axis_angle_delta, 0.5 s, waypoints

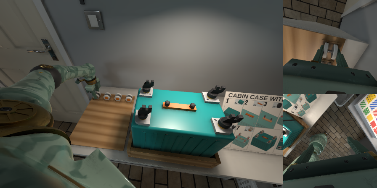R 415 -390 501, 0 0 -100, 0 -100 0, 110. L 401 663 33, 0 0 -100, 86 52 0, 37. Base. Head 38 45. Camera 142 50 625, 56 43 -71, 61 -79 0

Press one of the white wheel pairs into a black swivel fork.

right position: 0.0 0.0 0.0
left position: -1.2 -9.9 12.0; rotation: -0.14 -0.85 0.50 0.2; gripper: 2.7
base: 0.0 0.0 0.0
